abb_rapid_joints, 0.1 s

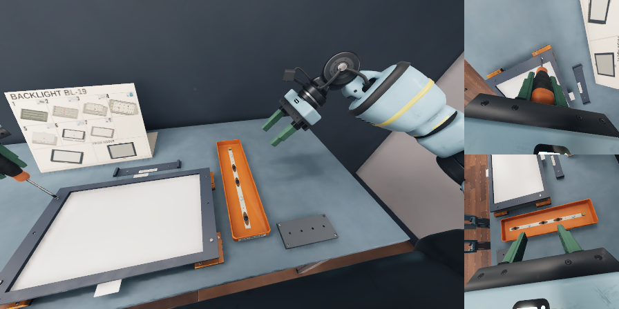R joints 105 53 -67 96 -65 78 133, 521 -190 214, 1 65 -76, 100 0 1, 62. L joints 141 64 -112 81 101 -93 68, 522 481 200, 1 -1 -100, 79 -62 2, 29. Torso joints 428. Base. Head -10 45. Camera 183 -15 490, 70 -13 -70, -18 -98 0
T_ROB_R: MoveAbsJ [105.4,52.6,-66.9,96.3,-64.7,78.3,133.2], vmax, fine, tool0;
T_ROB_R: g_MoveTo 61.6;
T_ROB_L: MoveAbsJ [141.0,63.7,-111.6,81.4,101.3,-93.3,67.9], vmax, fine, tool0;
T_ROB_L: g_MoveTo 29.0;
Set_torso [427.8];
Set_base [0.0,0.0,0.0];
Set_head [-10.2,44.7];

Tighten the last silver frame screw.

T_ROB_R: MoveAbsJ [105.4,52.6,-66.9,96.3,-64.8,78.3,133.2], vmax, fine, tool0;
T_ROB_L: MoveAbsJ [138.8,64.1,-108.8,81.0,100.0,-94.8,39.2], vmax, fine, tool0;
T_ROB_L: g_MoveTo 0.3;
Set_base [-0.1,0.1,0.0];
